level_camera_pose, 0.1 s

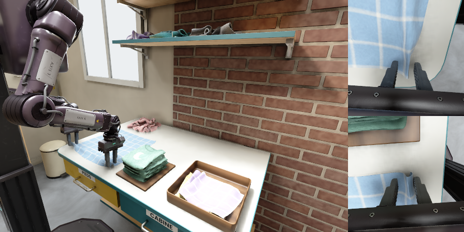R -306 504 763, -5 99 -9, -55 -10 -83, 30. L -604 504 962, -5 99 -9, -55 -10 -83, 30. Base. Camera 530, 0 32 95, 100 -1 0
R423626441495599491445490417030 L349626490495599491445490417030 B500500500

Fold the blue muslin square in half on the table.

R424623441494600492445490417034 L349623491494600492445490417034
